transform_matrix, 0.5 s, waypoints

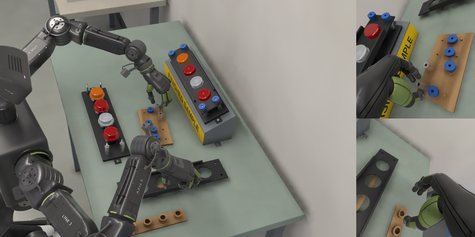R 401 -393 136, -1 0 -100, 94 -34 -1, 57, tips 15 10 124, 24 83 125, 6 83 125, -10 40 66, -21 39 60. L 568 34 54, 0 0 -100, -51 86 0, 25, tips 15 -27 124, 23 -66 125, 6 -66 125, -10 -40 66, -22 -39 59. Base. Camera -95 -1113 1261, 40 60 -70, 86 -51 5
right matrix: 0.343 0.939 -0.013 0.401 0.939 -0.343 -0.004 -0.393 -0.008 -0.011 -1.000 0.136; gripper: 0.057; thumb: 0.015 0.010 0.124; index: 0.024 0.083 0.125; middle: 0.006 0.083 0.125; ring: -0.010 0.040 0.066; little: -0.021 0.039 0.060
left matrix: -0.862 -0.507 0.003 0.568 -0.507 0.862 0.001 0.034 -0.003 -0.001 -1.000 0.054; gripper: 0.025; thumb: 0.015 -0.027 0.124; index: 0.023 -0.066 0.125; middle: 0.006 -0.066 0.125; ring: -0.010 -0.040 0.066; little: -0.022 -0.039 0.059
base: 0.000 0.000 0.000

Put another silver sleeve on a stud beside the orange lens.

right matrix: 0.336 0.942 -0.010 0.401 0.942 -0.336 -0.008 -0.393 -0.011 -0.006 -1.000 0.135; gripper: 0.058; thumb: 0.014 0.011 0.124
left matrix: -0.862 -0.507 0.005 0.568 -0.507 0.862 0.000 0.034 -0.004 -0.002 -1.000 0.046; gripper: 0.008; thumb: 0.015 -0.034 0.124; index: 0.023 -0.056 0.125; middle: 0.006 -0.056 0.125; little: -0.021 -0.039 0.059
